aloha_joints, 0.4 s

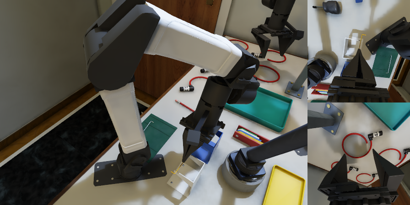R joints 1 28 71 84 91 0, 398 -297 915, -6 -1 -100, -2 100 -1, 75. L joints 81 -6 123 81 77 34, 19 164 899, -26 27 -93, 71 70 0, 0. Camera -213 281 1331, 70 -12 -70, -15 -99 1
[1.417, -0.109, 2.149, 1.421, 1.348, 0.589, 0.00, 0.015, 0.496, 1.237, 1.470, 1.583, -0.006, 1.00]

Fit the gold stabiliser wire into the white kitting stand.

[1.422, -0.108, 2.155, 1.412, 1.348, 0.591, 0.00, 0.015, 0.496, 1.237, 1.470, 1.583, -0.006, 1.00]
